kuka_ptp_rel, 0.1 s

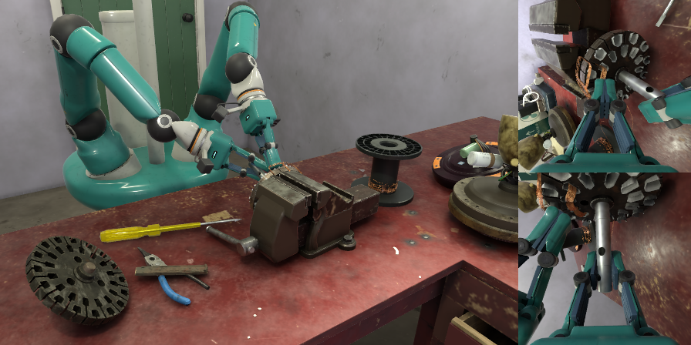R joints -16 35 107 103 24 -52, 587 65 82, 51 74 -43, -25 -36 -90, 16. L joints -23 30 93 -59 31 154, 642 61 123, 70 -7 -71, -72 -8 -69, 0. Torso joints 335. Camera 1311 -403 467, -77 49 -41, 53 85 1

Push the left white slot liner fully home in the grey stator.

R: GRIP(0.4)
L: PTP_REL {A1 0.69, A2 -0.13, A3 -0.03, A4 1.06, A5 -0.83, A6 -0.71}
L: GRIP(0.2)
